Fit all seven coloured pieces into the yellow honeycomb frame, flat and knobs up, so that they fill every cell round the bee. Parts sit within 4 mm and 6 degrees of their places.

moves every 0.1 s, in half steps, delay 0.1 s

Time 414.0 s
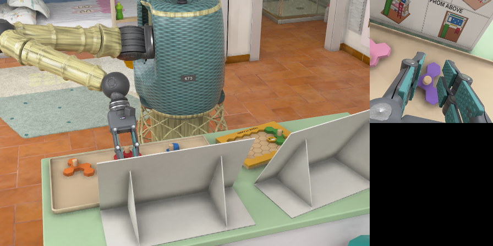C528 R452691552519574436404500472031e337624642

hold
hold
R503516495
R504532490
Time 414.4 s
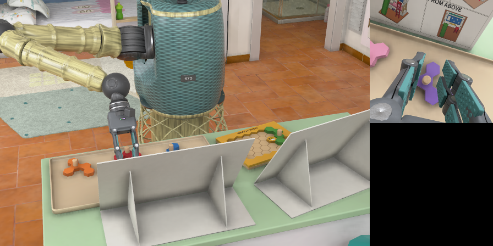C528 R452691552518574435404500472031e337624642

R505534489500498500500
R504526493
R504514498
hold
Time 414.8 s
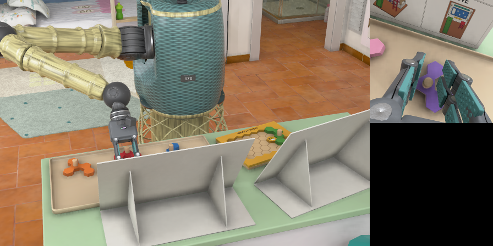C528 R453698550519574435404500472031e338626639

hold
hold
R500500500500500500483
hold
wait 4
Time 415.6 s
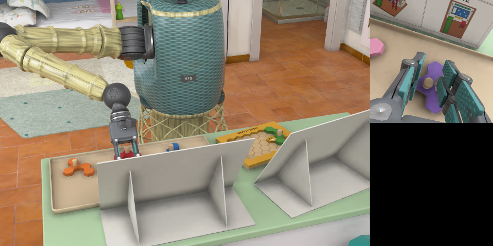C528 R453698550519574435404500472031e338626639

hold
hold
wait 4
R502486501
R503464502
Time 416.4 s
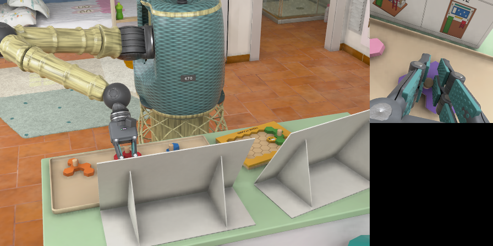C528 R453698550519574435404500472015e338626639

R520448510e504482500
R544440523
R569450537
R586464543
